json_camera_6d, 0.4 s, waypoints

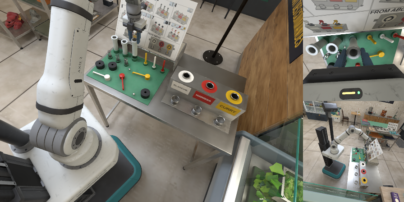R -95 -346 823, -8 52 85, 89 43 -18, 39. Base. Camera 687, 9 -52 -85
{"arm": {"position": [-0.095, -0.346, 0.823], "rotation": [0.454, -0.742, 0.493, 0.887, 0.426, -0.176], "gripper": 0.039}, "base": [0.000, 0.000, 0.000]}

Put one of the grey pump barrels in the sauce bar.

{"arm": {"position": [-0.038, -0.351, 0.744], "rotation": [0.454, -0.742, 0.493, 0.887, 0.426, -0.176], "gripper": 0.000}, "base": [0.000, 0.000, 0.000]}
